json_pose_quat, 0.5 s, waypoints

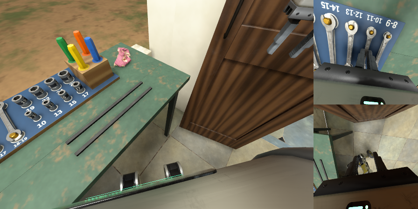R 331 -409 215, 0 0 -100, -51 -86 0, 43. L 248 596 34, 0 0 -100, -64 77 0, 9. Base. Head -12 55. Camera 110 -15 388, 56 -12 -82, -21 -98 0
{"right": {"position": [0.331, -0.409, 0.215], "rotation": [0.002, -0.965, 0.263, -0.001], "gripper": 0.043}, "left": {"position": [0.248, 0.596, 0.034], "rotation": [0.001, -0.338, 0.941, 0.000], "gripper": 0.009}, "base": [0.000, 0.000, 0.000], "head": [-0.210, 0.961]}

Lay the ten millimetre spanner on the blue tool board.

{"right": {"rotation": [0.002, -0.966, 0.259, -0.005]}, "left": {"position": [0.248, 0.596, 0.039], "gripper": 0.027}}
